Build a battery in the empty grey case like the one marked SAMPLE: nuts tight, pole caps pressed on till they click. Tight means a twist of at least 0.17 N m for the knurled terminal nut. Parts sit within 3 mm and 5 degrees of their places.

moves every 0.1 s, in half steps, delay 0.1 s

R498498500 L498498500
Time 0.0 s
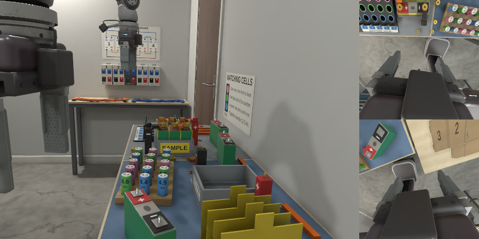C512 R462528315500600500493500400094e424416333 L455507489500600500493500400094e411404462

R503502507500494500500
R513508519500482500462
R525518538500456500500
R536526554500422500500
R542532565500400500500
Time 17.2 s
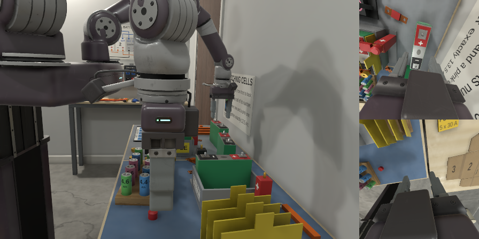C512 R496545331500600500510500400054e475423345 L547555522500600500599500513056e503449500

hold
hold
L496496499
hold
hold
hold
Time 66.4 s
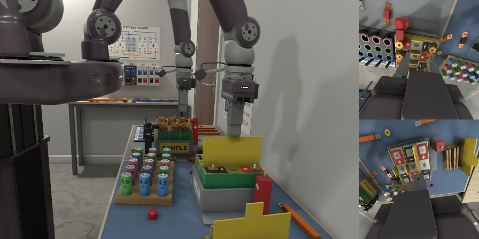C512 R536540400500600500510500400002e492431388 L506545500499600500509500400046e484422489

R498526500
R498544498
R498558498
R498562498
R496556497
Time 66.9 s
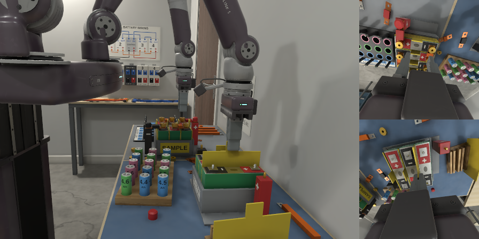C512 R536553400500600500510500400002e497440390 L506545500499600500509500400046e484422489

R496542497
R496526499
R498510500
hold
R498498498
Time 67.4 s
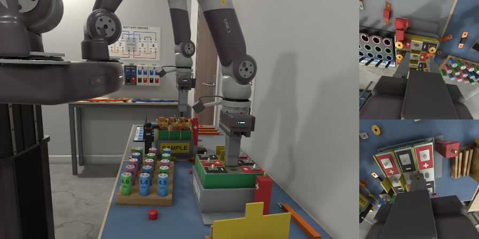C512 R536560400500600500510500400002e499445390 L506545500499600500509500400046e484422489

hold
hold
R498500498500502500513
hold
hold
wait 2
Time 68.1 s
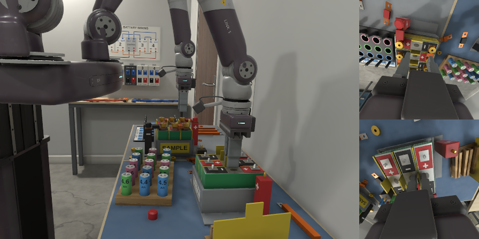C512 R536560400500600500509500400015e499445390 L506545500499600500509500400046e484422489

hold
R498482500
R499464496500500500505
R498448481500498500500
R498440461
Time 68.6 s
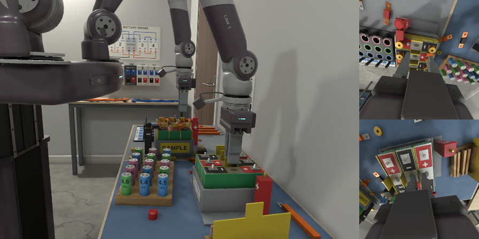C512 R536555400500600500509500400020e497440389 L506545500499600500509500400046e484422489

R500456431500496500500
R499476404500492500500
R500492388500492500500
R502498380500492500500
R500500380498492502500
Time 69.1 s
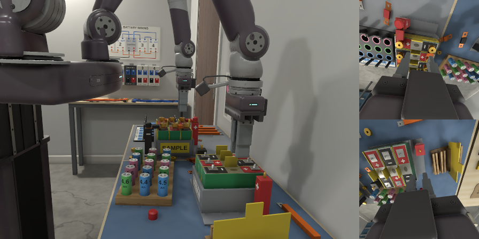C512 R536547377501600501515501401020e495434373 L506545500499600500509500400046e484423489

R499500385498492502500
R498508400498492500500
R498518418498494500500
R498522449
R499522475
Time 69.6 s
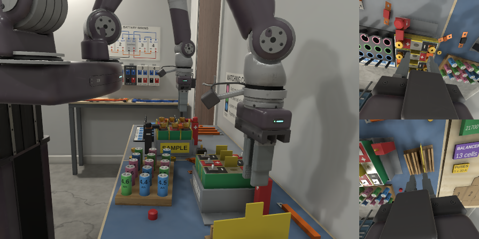C512 R536550351500600501521501402020e496437359 L506545500500600500509500400046e484422489

R500512492
hold
hold
hold
R498500500
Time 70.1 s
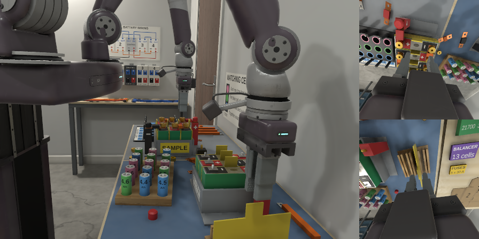C512 R536552349500600500521500402020e497439358 L506545500499600500509500400046e484422489

hold
R498500500
R498508500
R498518500
R498532500
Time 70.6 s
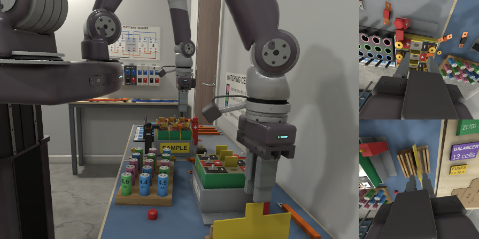C512 R536554349500600500521500402020e497441358 L506545500499600500509500400046e484422489

R498540500
R498532500
R498518500
R498506500
hold
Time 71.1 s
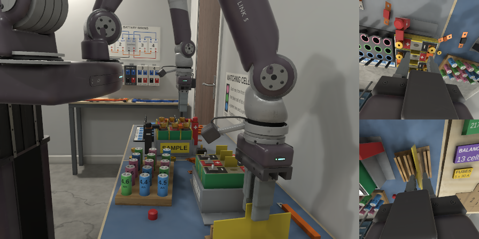C512 R536562349500600500521500402020e500446357 L506545500499600500509500400046e484422489

R498498500
R498498500500500500480
hold
hold
hold
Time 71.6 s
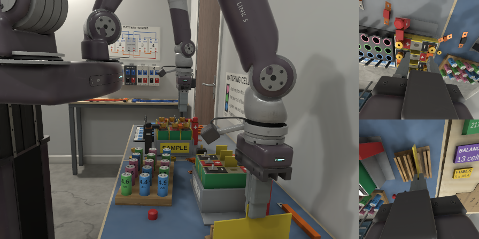C512 R536562349500600500521500402002e500446357 L506545500499600500509500400046e484422489

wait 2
R498482500
R498462500
R498446500
R498430500
R500404500
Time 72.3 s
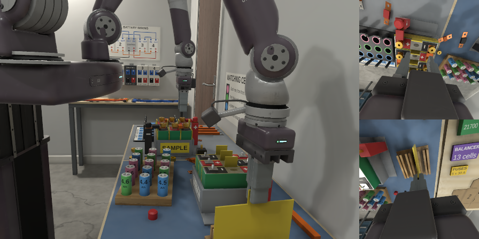C512 R536551349500600500521500402002e496438358 L506545500499600500509500400046e484422489

R500388502
R499392514
R498408532500502500500
R500438563500504500500
R499468594502508502500
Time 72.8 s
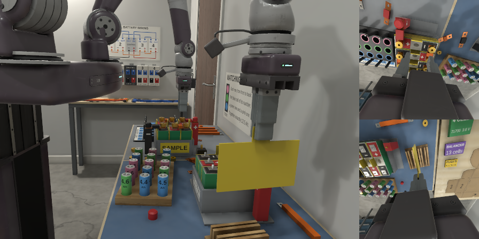C512 R536526356501600499520499402002e486422364 L506545500499600500509500400046e484422489

R501486616502510502500
R502496623500510500500
R500508612502510498500
R497516593502508498500
R496522558
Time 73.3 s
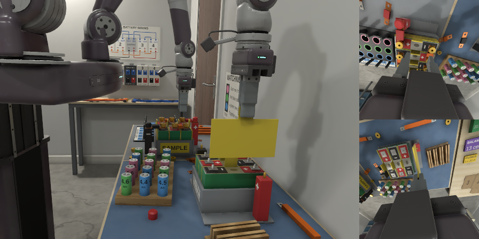C512 R537526386500600499511499401002e487422380 L506545500499600500509500400046e484422489

R499524526502502500500
R498516508
R498506500
hold
hold
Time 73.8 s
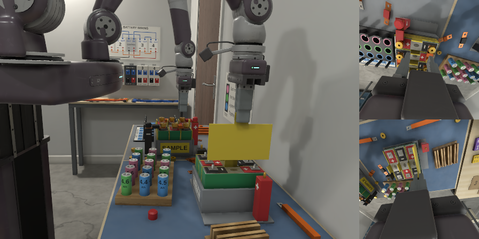C512 R537530390500600500510500400002e488424382 L506545500499600500509500400046e484422489

hold
hold
R498512498
R497528495
R497546495
R498558498
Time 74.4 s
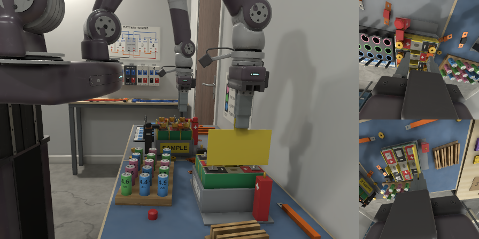C512 R537536389500600500510500400002e491428382 L506545500499600500509500400046e484422489

R498558500
R496548501
R496536501
R496524499
R498510498
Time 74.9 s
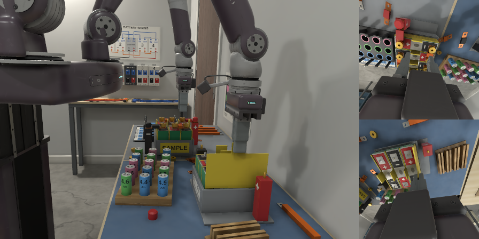C512 R537548390500600500510500400002e496436383 L506545500499600500509500400046e484422489

hold
hold
hold
R498510500
R498522500
R498536500
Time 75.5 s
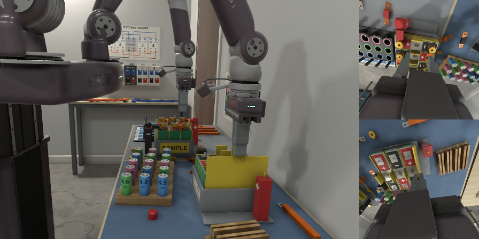C512 R537551390500600500510500400002e497438383 L506545500499600500509500400046e484422489

R496544497
R496536497
R498522500
hold
R498500500
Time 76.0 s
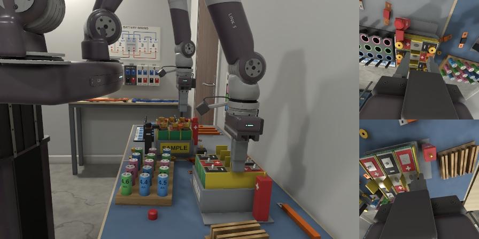C512 R537560390500600500510500400002e500444384 L506545500499600500509500400046e484422489

hold
R498498498
hold
hold
R498498498500500500513
hold
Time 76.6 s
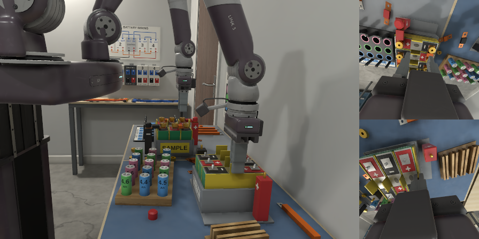C512 R537560390500600500510500400004e500444384 L506545500499600500509500400046e484422489

R498498500
hold
hold
hold
R498480498
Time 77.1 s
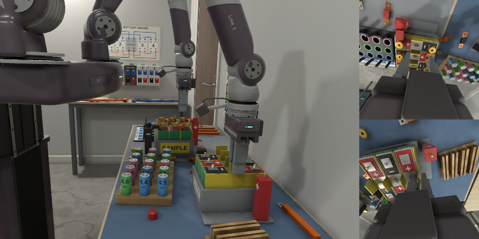C512 R537560390500600500510500400015e500444384 L506545500499600500509500400046e484422489

R495460495500500500517
R482444486500496500500
R468442475500490500500
R451460460500484500500
R440482451500482500500 L498498500500500498500
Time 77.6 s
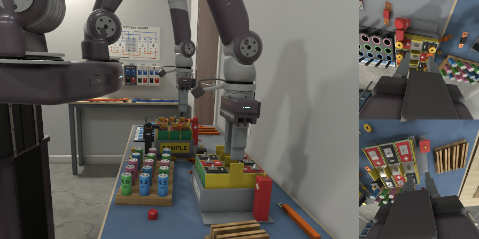C512 R531548385500600500517500401032e493433380 L506545500499600500509500400046e484422489

R449494459500486500500
R467500473500492502500 L498498498
R482500486
hold
hold
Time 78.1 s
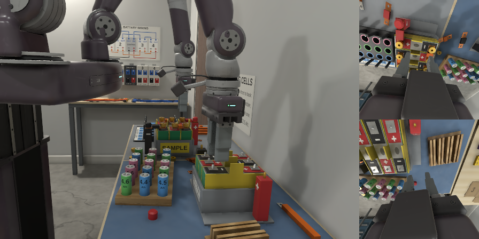C512 R523547378500600500524500403032e490429376 L506545500500600500509500400046e484422489

hold
B500503501
B499512503
B497525506
B496537509
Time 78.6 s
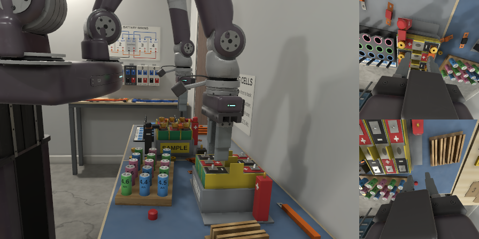C512 R523548383500600501524501403032e490429382 L505544505500600501510501401046e483422495

B495548512
B494555514
B493560515
B493560515
B493559515
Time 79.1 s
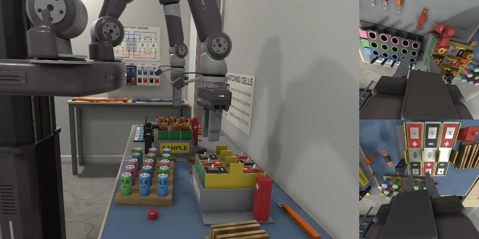C512 R523547420500600500530500404032e490429416 L498545541500600500515500401046e477422528

B494555514
B495548512
B496538509
B497526507
B498513504
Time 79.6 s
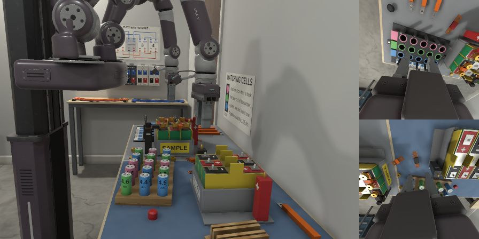C512 R521547449500600499533500406032e489429442 L491545568500600500519500402046e471422554

hold
hold
hold
hold
hold
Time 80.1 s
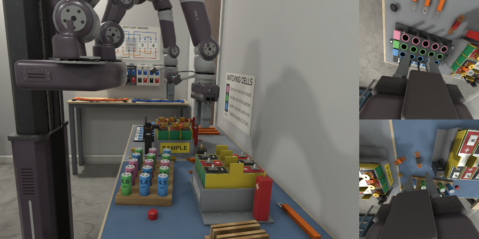C512 R521547449500600500534500406032e488429443 L491545568500600500520500402046e471422555

hold
hold
hold
R499518497
R498540499
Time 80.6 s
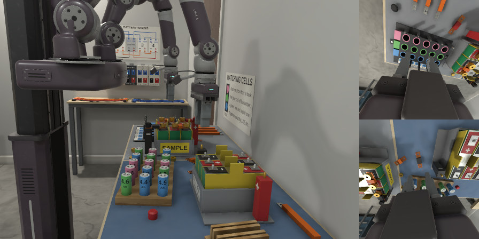C512 R521549449500600500534500406032e489430444 L491545568500600500520500402046e471422555

R498572499
R498598499
R498602499
R498586499
R496564499
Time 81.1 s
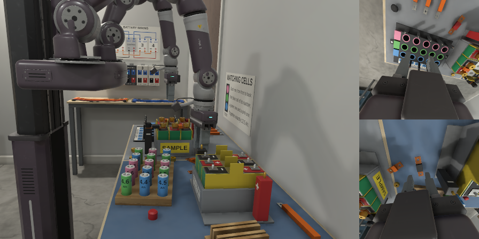C512 R521572449499600500534500406032e498450445 L491545568500600500520500402046e471422555

R496542499
R498520499
hold
hold
R497514497
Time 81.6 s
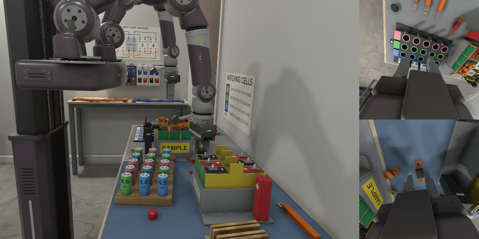C512 R521578449500600500534500406032e500455446 L491545568500600500520500402046e471422555

R497530495
R499532496500502500500
R501526498
R498514499
hold
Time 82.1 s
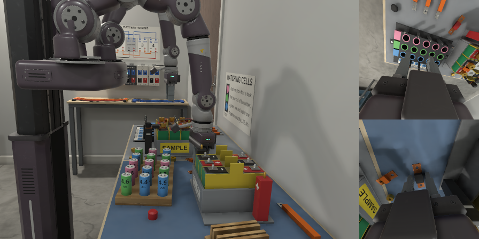C512 R521585449500600500533500406032e502462446 L491545568500600500520500402046e471422555

hold
R498498499500500500468
hold
hold
hold
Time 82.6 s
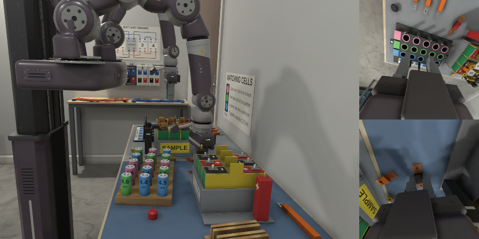C512 R521585449499600500533500406020e502462446 L491545568500600500520500402046e471422555

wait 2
R499484497
R499464497
R500436500
R498414499
R499408497500498500500
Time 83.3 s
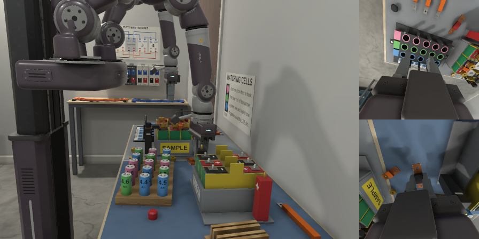C512 R521573449500600500533500406020e498450445 L491545568500600500520500402046e471422555

R499414496500490500500
R499418491499462502500
R499418483499430502500
R499426464499416502500
R498440445499410502500
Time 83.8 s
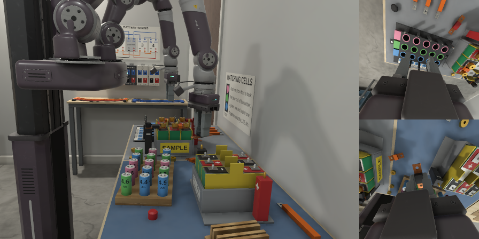C512 R521551445500600500570500429020e490432441 L491545568500600500520500402046e471422555

R498464426500406500500
R498486413500406500500
R497506417500414500500
R498518434498432499500
R498520460498456499500
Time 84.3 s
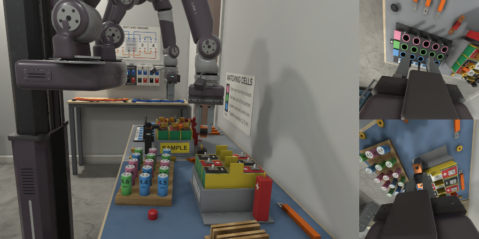C512 R521548425500600501600500500020e489430428 L491545568500600500520500402046e471422555

R498518480498480499500
R498512493498492499500
R498504499500498500500
hold
hold
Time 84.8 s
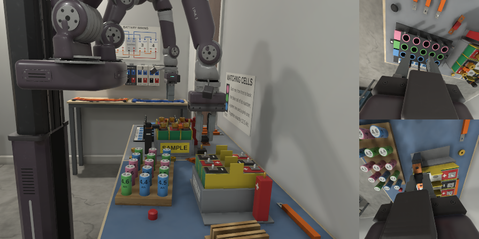C512 R521551423500600500600500510020e490432427 L491545568500600500520500402046e471422555

R497508497
R497518495
R497524495
R497528497
R499524497
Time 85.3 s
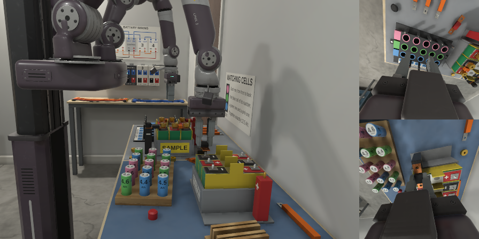C512 R520556422500600500600500509020e493436426 L491545568500600500520500402046e471422555

R498516499
R498506499
hold
hold
R498500499500500500512
hold
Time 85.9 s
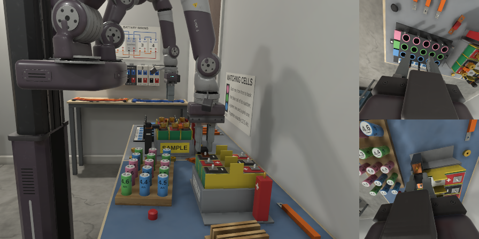C512 R521559422500600500600500509020e494438426 L491545568500600500520500402046e471422555

hold
hold
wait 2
R497480501
R498460508
R496448526500492500500
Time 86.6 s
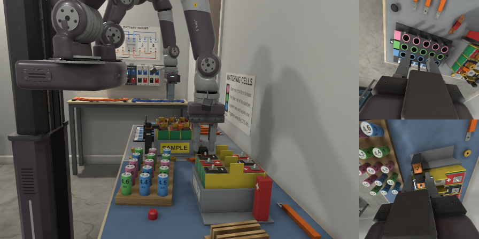C512 R521556422500600500600500509032e492435426 L491545568500600500520500402046e471422555

R494446553502482501500
R492464586504472501500
R490484612504464501500
R488496626504458501500
R488502626506458502500
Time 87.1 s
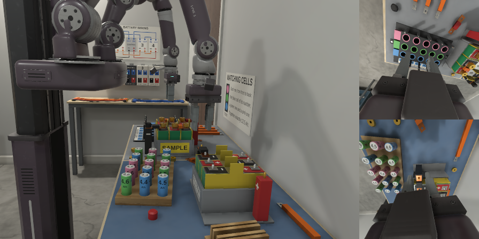C512 R519547443499600501595500532032e487428442 L491545568500600500520500402046e471422555

R487520615506460502500
R487542601506462502500
R491572568504472501500
R494596540504482501500
R497602518504490501500
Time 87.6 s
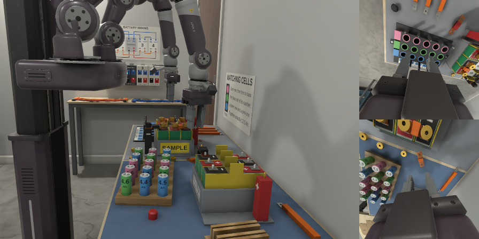C512 R517559469497600503580501560032e492442457 L491545569500600500520500402046e471422555

R497594503503496499500
R497570497
R497542497
R498520499
R498506499
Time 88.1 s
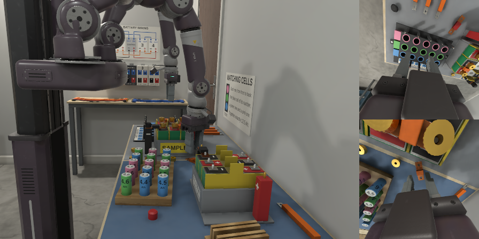C512 R517578471496600504578500563032e496456460 L491545568500600500520500402046e471422555

hold
hold
R498516499
R500530500500502500500
R500534500
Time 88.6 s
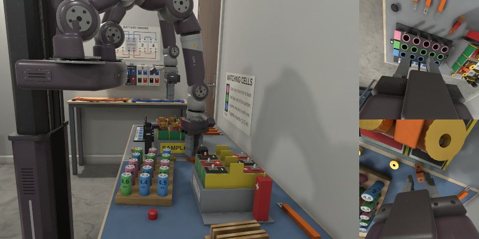C512 R517582471496600504578500562032e497459460 L491545568500600500520500402046e471422555

R500528500
R499516497
hold
hold
R496498499500500500468
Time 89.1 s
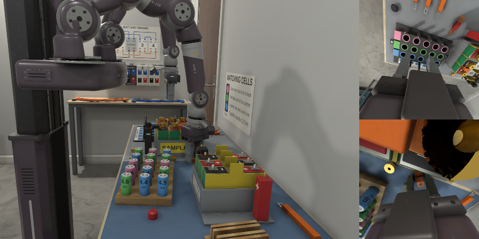C512 R517586471497600504578500562032e498463460 L491545568500600500520500402046e471422555

R498498499
hold
hold
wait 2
R499480497
R498458499
